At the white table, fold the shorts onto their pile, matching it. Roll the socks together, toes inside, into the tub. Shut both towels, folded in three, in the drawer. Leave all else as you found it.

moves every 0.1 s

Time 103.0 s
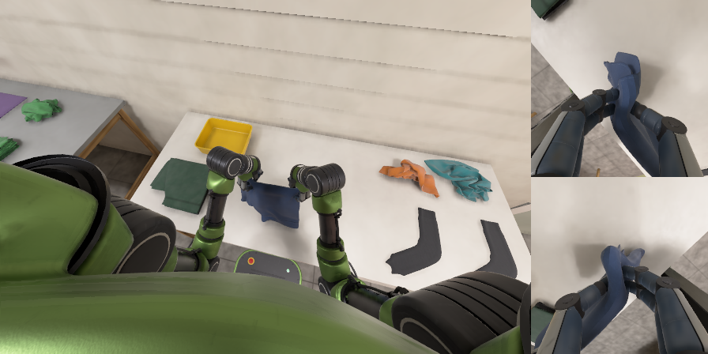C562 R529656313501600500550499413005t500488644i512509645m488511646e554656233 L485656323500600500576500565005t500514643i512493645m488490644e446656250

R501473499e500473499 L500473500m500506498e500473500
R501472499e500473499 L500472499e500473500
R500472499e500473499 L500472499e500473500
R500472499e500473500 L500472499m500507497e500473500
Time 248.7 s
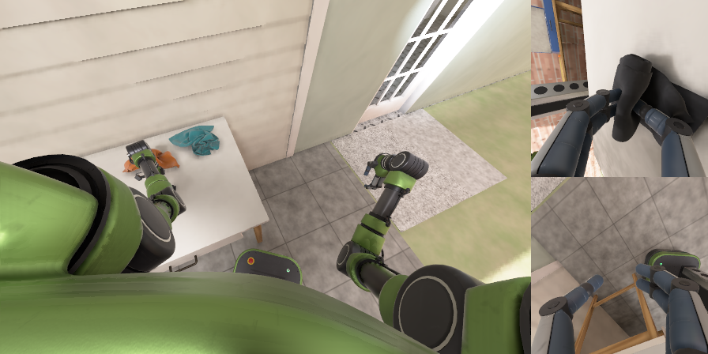C562 R614674337500600500492500400045t500468645i512531647m488531647e570651251 L374699328522558422484581556008t500522645i512496646m488498647e416639294

hold
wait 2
L501498499
hold
hold
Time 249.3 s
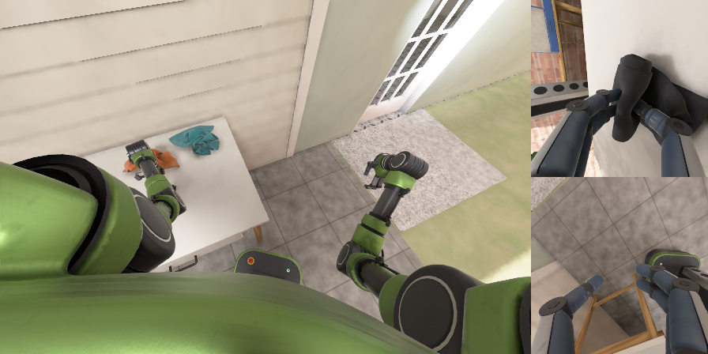C562 R614674337500600500492500400045t500468645i512531647m488531647e570651251 L374699328522558422484581556008t500522645i512496646m488498647e416639294

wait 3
L500498499502500501500
L500497500505499502500t500495498i500499499m500500498
L500496500507499503500t500505500i500483501m500482500
L501495500509499503500t500511501i500475501m500478500
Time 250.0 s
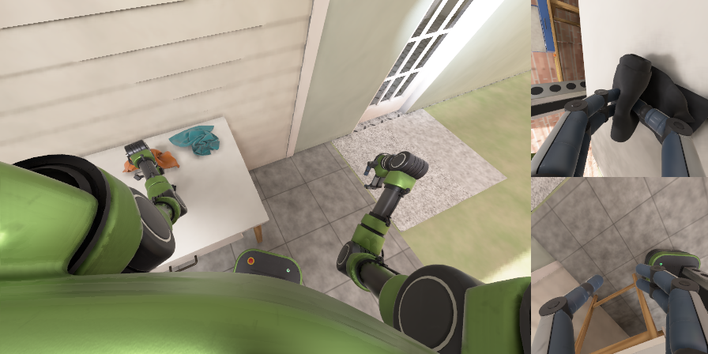C562 R614674337500600500492500400045t500468645i512531647m488531647e570651251 L374699328522562424483579559013t500523645i512492646m488493647e417641292

L500496500512500504500t500512501i500476500m500472500
L500498500515500505500i500482500
L500499500518500505500i500491500m500489500
L500499500519500505500t500501500
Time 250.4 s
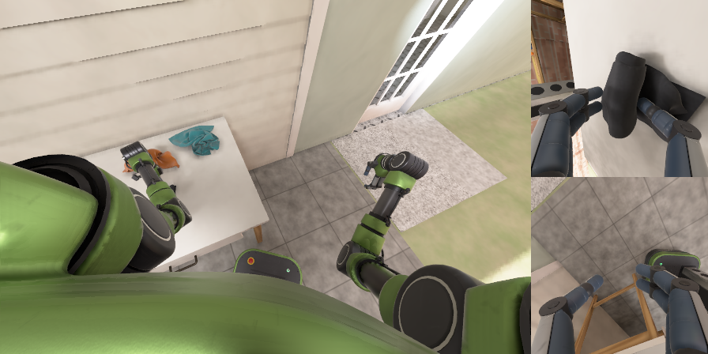C562 R614674337500600500492500400045t500468645i512531647m488531647e570651251 L373698329518574435479567571049t500534646i512468647m488468647e421645285

L500499500520500505500i500499500
L500499501519500506500
L500500500519500506500
L500500500519500506500
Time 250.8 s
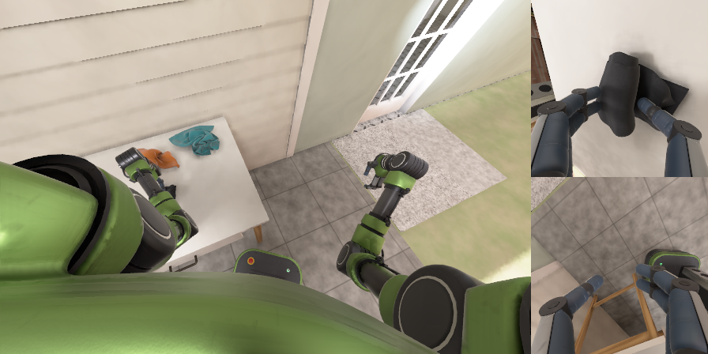C562 R614674337500600500492500400045t500468645i512531647m488531647e570651251 L373699330513588454475548584050t500534646i512467647m488467647e427649276

L500500500520500506500
L500498500521500506500
L501498499521500506500
L501498499521500506500
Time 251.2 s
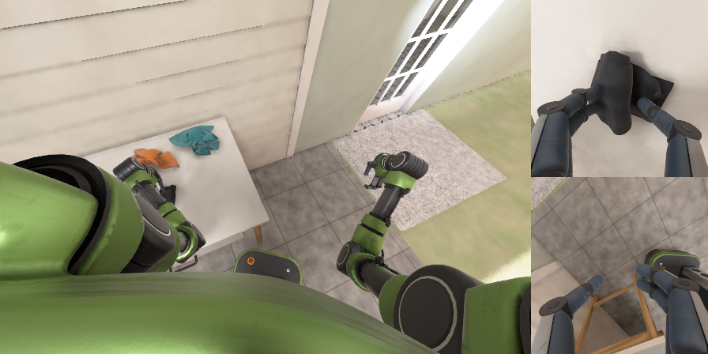C562 R614674337500600500492500400045t500468645i512531647m488531647e570651251 L373699331507597476473525593050t500534646i512467647m488467647e434653267

L501498499521500506500
L500497499520500506500
L500493499515500504500
L500489499511500503500
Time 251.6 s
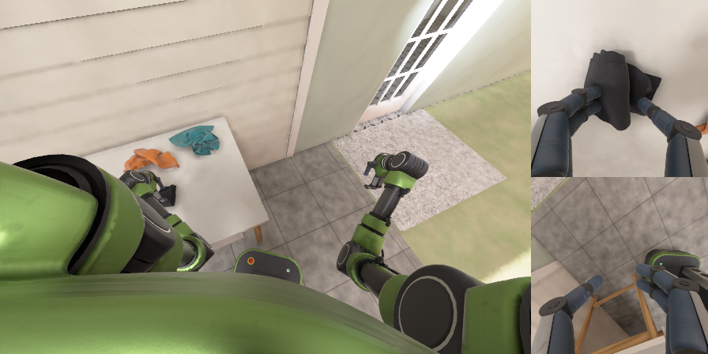C562 R614674337500600500492500400045t500468645i512531647m488531647e570651252 L373698331500600498472502596050t500534646i512467647m488467647e441654259

L500486499507500502500
L500485498505500502500
L501484494505500501500
L503484490505500501500
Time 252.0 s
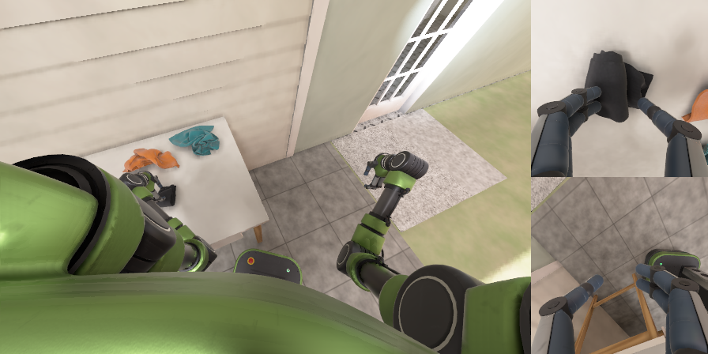C562 R614674337500600500492500400045t500468645i512531647m488531647e570651252 L373694331498600505472495596050t500534646i512467647m488467647e443655256

L504483487505500501500
L504484487505500501500
L503488490503500501500
hold
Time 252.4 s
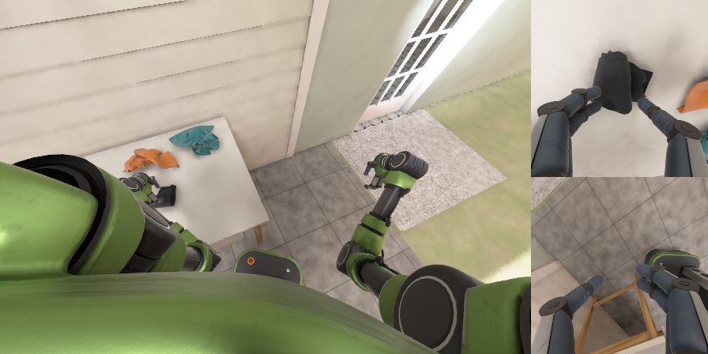C562 R614674337500600500492500400045t500468645i512531647m488531647e570651252 L374688328497599511472488595050t500534646i512467647m488467647e447655253

hold
hold
hold
hold
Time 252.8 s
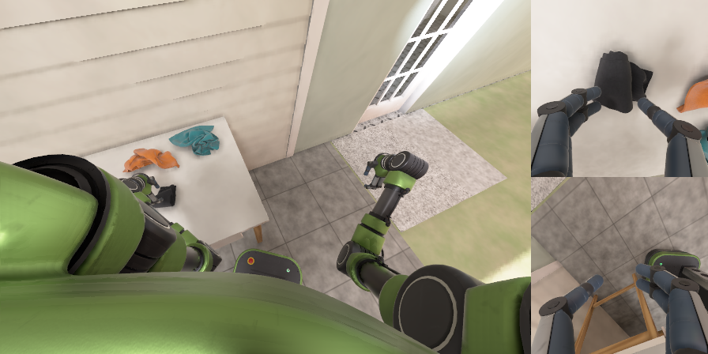C562 R614674337500600500492500400045t500468645i512531647m488531647e570651252 L374688327497599511472488595050t500534646i512467647m488467647e447655253

hold
hold
hold
L501502496t500503500i500497500m500497500
L502504493501501500500
